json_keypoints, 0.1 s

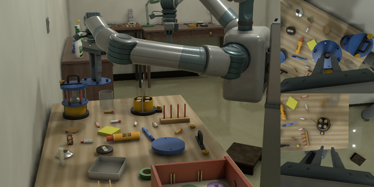R 429 -80 278, 0 0 -100, 30 -95 0, 32. L 669 243 225, 1 0 -100, 90 -43 1, 25. Base. Camera -195 1785 688, 37 -88 -30, -92 -38 -3
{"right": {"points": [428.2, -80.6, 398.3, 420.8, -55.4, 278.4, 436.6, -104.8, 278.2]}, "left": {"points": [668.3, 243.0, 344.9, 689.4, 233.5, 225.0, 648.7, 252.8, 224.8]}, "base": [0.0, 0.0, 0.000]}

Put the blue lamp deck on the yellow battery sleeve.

{"right": {"points": [395.9, -152.9, 406.6, 387.9, -128.2, 286.6, 403.7, -177.6, 286.6]}, "left": {"points": [626.2, 166.8, 346.9, 635.9, 164.4, 226.9, 616.3, 168.3, 226.9]}}
